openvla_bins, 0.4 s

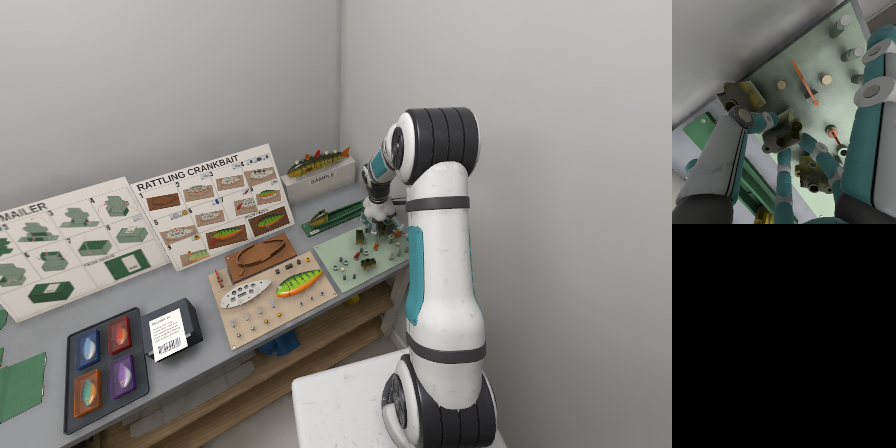R 152 3 1007, 14 57 81, -83 51 -21, 35, tips 0 -25 147, 113 -36 129, 15 21 147, -15 21 147, -110 -36 132. Base. Camera 814, 0 -65 -76

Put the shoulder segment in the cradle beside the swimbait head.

128 128 128 128 128 128 25 128 136 124 125 129 131 125 124 125 132 123 125 131 130 131 128 128 128
